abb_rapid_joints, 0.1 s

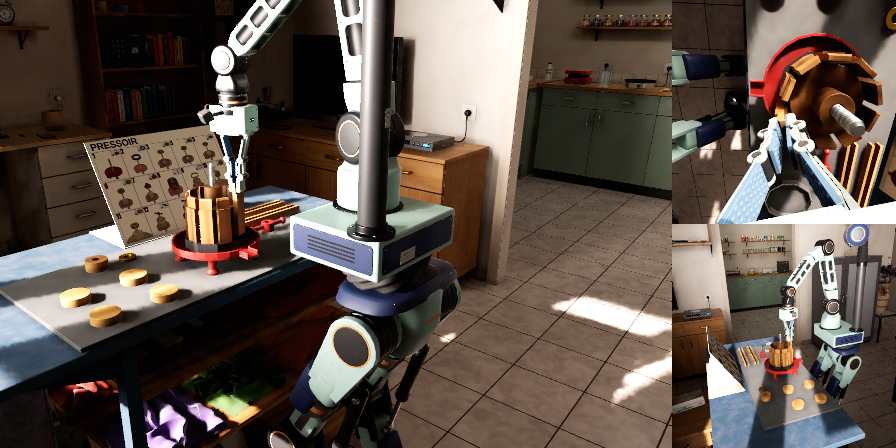R joints 13 5 27 130 -3 46 -91, 358 79 1014, 0 0 -100, 95 30 0, 7. Torso joints 382. Base. Camera -650 911 1363, 61 -72 -33, -76 -65 1
MoveAbsJ [12.6,4.8,27.2,129.7,-3.4,45.8,-90.7], vmax, fine, tool0;
g_MoveTo 6.6;
Set_torso [381.8];
Set_base [0.0,0.0,0.0];

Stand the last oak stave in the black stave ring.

MoveAbsJ [12.5,5.2,27.2,129.7,-3.6,45.2,-90.5], vmax, fine, tool0;
g_MoveTo 0.0;
Set_base [-0.1,0.2,0.0];
